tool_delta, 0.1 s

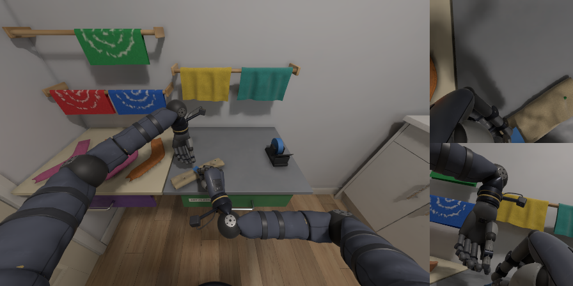R -61 450 373, -51 46 73, 7 -82 57, 0, tips 13 41 125, 19 50 125, 6 45 63, -10 43 56, -22 41 51. L -96 444 433, 36 75 -56, 40 -67 -63, 0, tips 14 -43 124, 22 -52 126, 4 -51 125, -12 -51 122, -28 -53 109. Base. Head 0 39. Camera 1317, 0 63 78, 100 0 0

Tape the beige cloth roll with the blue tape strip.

R499495505497503499500t504519493i501483492m500500500r500500500l500500500 L499498503500500500501t500498499i500503499m500501500r500500500l500500500 B500500500
